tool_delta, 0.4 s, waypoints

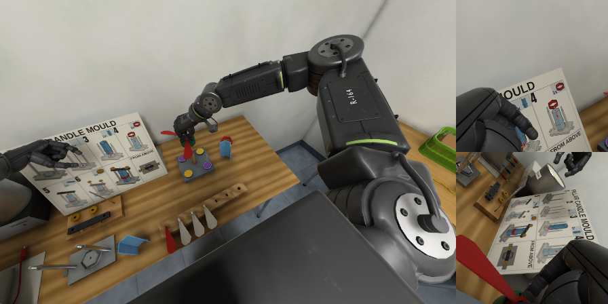R -157 430 381, -11 98 13, -98 -8 -20, 0, tips 13 32 104, 14 45 106, 6 37 55, -9 35 49, -18 35 44. L -437 362 242, 54 82 21, 26 7 -96, 16, tips 13 -19 105, 13 -60 106, 5 -36 62, -9 -33 56, -18 -33 50. Base. Head -27 54. Camera 655, 0 81 59, 100 0 0

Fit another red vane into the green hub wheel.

R500508500507497542500t501506498i502492498m500500500r500499501l500500500 L500500500500500500499t501500500i500501500m500500500r500500500l500500500 B500500500
